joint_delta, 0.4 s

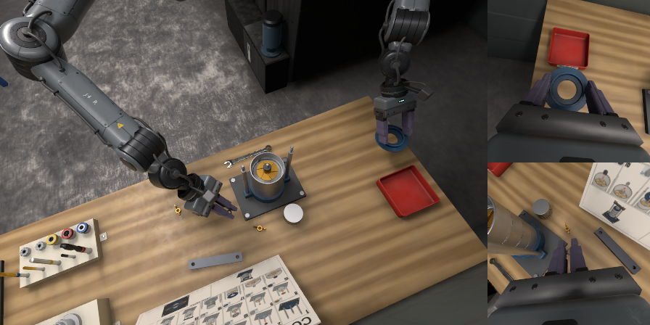R joints 91 40 -119 77 -21 11 -92, 681 -200 120, 44 47 -76, 73 -68 0, 12. L joints 97 51 -123 92 -29 -21 -57, 658 329 128, 64 -3 -77, -5 -100 0, 67. Torso joints 453. Base. Camera 881 -185 821, -41 10 -90, 37 93 -7

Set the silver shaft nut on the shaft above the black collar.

R571464550567400428612488 L501501500501500500500490 B500500500
